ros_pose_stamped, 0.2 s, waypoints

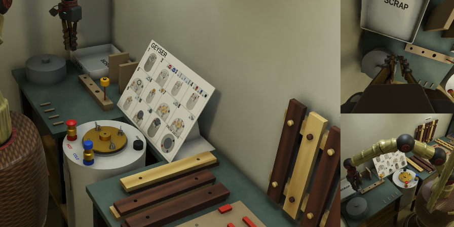R 451 590 159, 0 0 -100, 42 -91 0, 14. Base. Camera 5 -1181 986, 40 75 -54, 90 -43 7
pose: {position: {x: 0.4511, y: 0.5900, z: 0.1595}, orientation: {x: -0.976, y: -0.217, z: -0.003, w: 0.002}}
gripper: {position: 0.0143}
base: {forward: 0.0000, left: 0.0000, turn_left: 0.000}

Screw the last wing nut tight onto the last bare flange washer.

pose: {position: {x: 0.4427, y: 0.5386, z: 0.1778}, orientation: {x: -0.962, y: -0.272, z: 0.001, w: -0.004}}
gripper: {position: 0.0109}
base: {forward: 0.0001, left: 0.0000, turn_left: 0.000}
